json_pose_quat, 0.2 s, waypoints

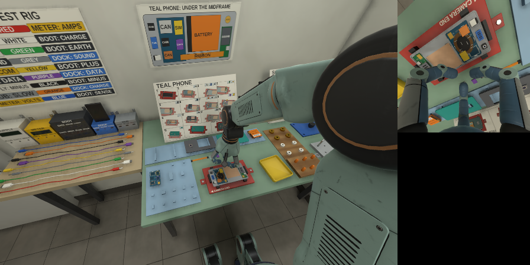R 378 -2 853, 0 3 -100, 87 49 1, 25, tips 0 -21 133, 18 10 133, -18 10 133. Base. Head -14 46. Camera 62 190 1396, 68 -17 -72, -25 -97 0
{"arm": {"position": [0.378, -0.002, 0.853], "rotation": [0.007, -0.504, -0.864, -0.012], "gripper": 0.025, "thumb": [0.000, -0.021, 0.133], "index": [0.018, 0.010, 0.133], "middle": [-0.018, 0.010, 0.133]}, "base": [0.000, 0.000, 0.000], "head": [-0.248, 0.798]}

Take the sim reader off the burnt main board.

{"arm": {"position": [0.358, 0.010, 0.845], "rotation": [0.010, -0.504, -0.863, -0.012]}, "head": [-0.249, 0.798]}
